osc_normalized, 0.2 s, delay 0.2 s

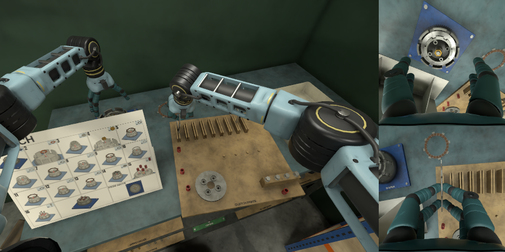R 576 133 176, 37 20 -91, 30 -95 -9, 0, tips 19 -6 130, 19 6 131, -19 6 130, -19 -6 130. L 593 418 164, 0 -2 -100, 82 -57 1, 112, tips 19 66 131, 19 -66 131, -19 -66 131, -19 66 131. Base. Head 10 50. Camera 131 18 644, 64 11 -76, 17 -98 0

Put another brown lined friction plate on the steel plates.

[-0.102, -0.210, 0.107, 0.348, 0.093, -0.129, 1.00, 0.000, 0.000, 0.000, 0.000, 0.000, 0.000, 0.000, 0.000, 0.000, 0.000, 0.000, 0.000, 0.043, -0.269, 0.057, -0.088, 0.039, 0.048, -1.00, 0.000, 0.000, 0.000, 0.000, 0.000, 0.000, 0.000, 0.000, 0.000, 0.000, 0.000, 0.000, 0.000, 0.000, 0.000, 0.000, 0.000]
